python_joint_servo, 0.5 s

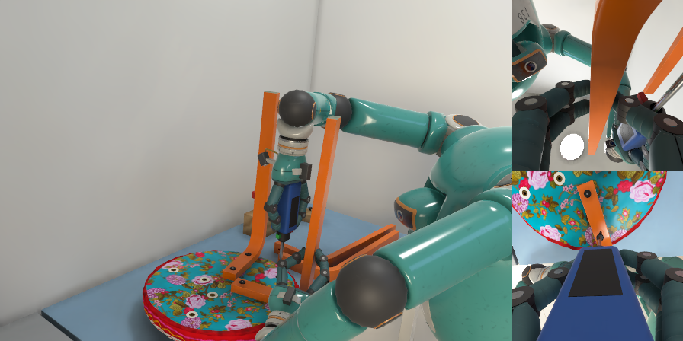R joints 108 20 -66 78 -85 97 22, 430 100 273, 2 2 -100, -51 -86 -3, 36, tips 0 -25 145, 12 28 146, -12 28 147. L joints 75 56 -112 84 -143 -95 119, 366 119 209, -24 -84 49, 96 -26 3, 13, tips 0 17 145, 12 -12 146, -12 -13 146. Torso joints 475. Base. Camera 364 1021 663, 13 -95 -30, -98 -16 7
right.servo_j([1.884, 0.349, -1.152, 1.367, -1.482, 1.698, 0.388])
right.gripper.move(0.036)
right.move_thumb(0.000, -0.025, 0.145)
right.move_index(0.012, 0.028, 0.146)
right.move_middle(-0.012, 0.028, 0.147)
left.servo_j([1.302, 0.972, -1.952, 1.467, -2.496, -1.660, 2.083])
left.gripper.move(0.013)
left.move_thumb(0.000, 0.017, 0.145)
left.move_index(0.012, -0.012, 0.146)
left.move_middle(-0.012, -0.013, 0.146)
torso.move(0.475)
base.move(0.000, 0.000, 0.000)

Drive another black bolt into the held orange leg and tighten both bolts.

right.servo_j([1.873, 0.350, -1.159, 1.376, -1.490, 1.689, 0.399])
right.gripper.move(0.020)
right.move_thumb(0.000, 0.004, 0.132)
right.move_index(0.012, 0.004, 0.139)
right.move_middle(-0.012, 0.004, 0.139)
left.servo_j([1.302, 0.971, -1.952, 1.467, -2.496, -1.661, 2.084])
left.gripper.move(0.000)
left.move_thumb(0.000, -0.008, 0.132)
left.move_index(0.012, 0.009, 0.136)
left.move_middle(-0.012, 0.012, 0.132)
